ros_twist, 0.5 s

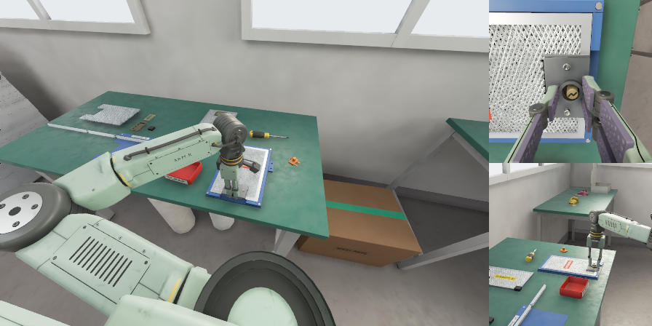R 555 131 42, 0 0 -100, -100 1 0, 29. Base. Head 13 47. Camera 234 18 530, 67 16 -73, 23 -97 0

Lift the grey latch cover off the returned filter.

twist: {linear: {x: 0.000, y: 0.000, z: 0.016}, angular: {x: 0.00, y: 0.00, z: 0.00}}
gripper: {position: 0.020}
cmd_vel: {linear: {x: 0.000, y: 0.000}, angular: {z: 0.000}}
head: {pan: 0.00, tilt: 0.00}
